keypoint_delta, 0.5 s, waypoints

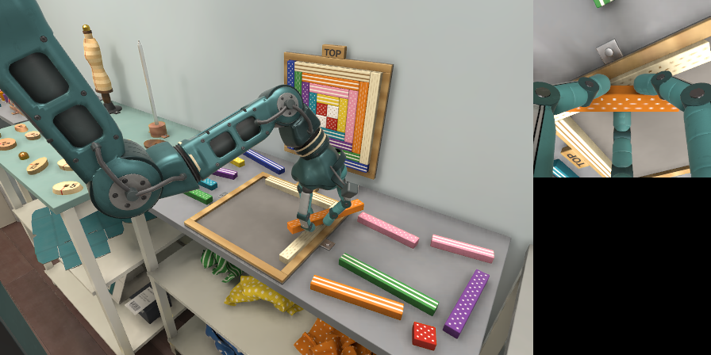R 85 415 523, 0 100 0, -100 0 8, 28, tips 0 -22 152, 19 11 152, -20 12 152. Base. Camera 472, -2 52 86, 100 3 0

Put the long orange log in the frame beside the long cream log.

R455510516482500516515500485t500507497i491494496m511493495 B500500500
